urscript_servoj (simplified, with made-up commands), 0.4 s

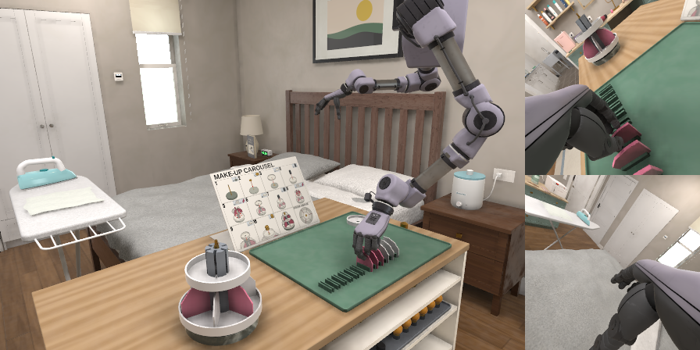R joints -23 54 126 19 -51 44, 439 -412 404, 19 1 -98, 98 -7 19, 96, tips 15 -12 123, 26 105 124, 5 106 125, -16 106 122, -40 102 103. L joints -37 1 79 -58 -37 107, 148 343 59, 0 0 -100, -50 -87 0, 12, tips 15 -33 124, 22 -60 125, 5 -60 126, -11 -40 66, -27 -38 59. Torso joints 737. Base. Camera 28 1397 603, 38 -89 -26, -92 -39 -4
right: servoj([-0.3964, 0.9484, 2.2015, 0.3312, -0.8876, 0.7664])
right: rq_move(0)
right: set_thumb([0.015, -0.012, 0.123])
right: set_index([0.026, 0.105, 0.124])
right: set_middle([0.005, 0.106, 0.125])
right: set_ring([-0.016, 0.106, 0.122])
right: set_little([-0.040, 0.102, 0.103])
left: servoj([-0.6462, 0.0117, 1.3847, -1.0184, -0.6531, 1.8674])
left: rq_move(223)
left: set_thumb([0.015, -0.033, 0.124])
left: set_index([0.022, -0.060, 0.125])
left: set_middle([0.005, -0.060, 0.126])
left: set_ring([-0.011, -0.040, 0.066])
left: set_little([-0.027, -0.038, 0.059])
set_torso([0.737])
set_base([0.000, 0.000, 0.0000])

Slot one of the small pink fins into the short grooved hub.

left: servoj([-0.6340, 0.0146, 1.3523, -1.0371, -0.6414, 1.8941])
left: rq_move(230)
left: set_thumb([0.015, -0.035, 0.124])
left: set_index([0.022, -0.058, 0.125])
left: set_middle([0.005, -0.058, 0.126])
